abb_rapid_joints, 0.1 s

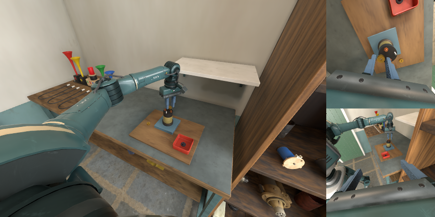R joints 32 56 4 114 -58 87 -39, 384 -227 356, 13 89 -43, 99 -11 7, 110. L joints 82 38 -76 59 -100 94 -98, 593 328 144, 0 1 -100, -89 46 1, 27. Torso joints 446. Base. Head 34 36. Camera 102 48 537, 67 45 -59, 55 -83 0
T_ROB_R: MoveAbsJ [31.7,56.5,4.2,114.2,-57.8,87.4,-39.3], vmax, fine, tool0;
T_ROB_R: g_MoveTo 110.0;
T_ROB_L: MoveAbsJ [81.7,38.3,-76.4,58.6,-100.5,93.9,-98.3], vmax, fine, tool0;
T_ROB_L: g_MoveTo 27.4;
Set_torso [446.3];
Set_base [0.0,0.0,0.0];
Set_head [33.6,36.2];

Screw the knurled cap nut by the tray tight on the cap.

T_ROB_L: MoveAbsJ [81.3,37.9,-75.3,58.0,-101.1,94.6,-70.6], vmax, fine, tool0;
Set_base [-0.1,0.0,0.0];
